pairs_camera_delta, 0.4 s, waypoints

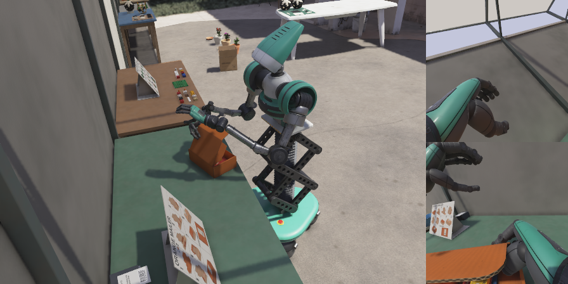R -84 -31 1879, 20 90 -39, -93 5 -36, 0, tips 1 35 119, 24 43 123, 7 50 127, -10 43 56, -22 42 51. L -160 -138 1725, -85 22 48, 43 83 37, 58, tips 15 -10 124, 21 -83 125, 4 -83 125, -12 -84 121, -27 -86 110. Base. Camera 1122, -8 -85 -53

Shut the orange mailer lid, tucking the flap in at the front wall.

R: position x=-8 y=-5 z=+13 rotation rx=+0.1 ry=-0.5 rz=-0.3 thumb thumb_x=+0 thumb_y=-2 thumb_z=+0 index index_x=-1 index_y=+4 index_z=+1 middle middle_x=+0 middle_y=+2 middle_z=+0 ring ring_x=+1 ring_y=-1 ring_z=+0 little little_x=+1 little_y=-1 little_z=+0 | L: position x=-1 y=+1 z=+0 grip=+1 thumb thumb_x=-1 thumb_y=+0 thumb_z=+0 index index_x=+0 index_y=-1 index_z=+0 ring ring_x=+0 ring_y=+1 ring_z=+0 little little_x=+0 little_y=+0 little_z=+0 | base forward=+0 left=+0 turn_left=+0.0
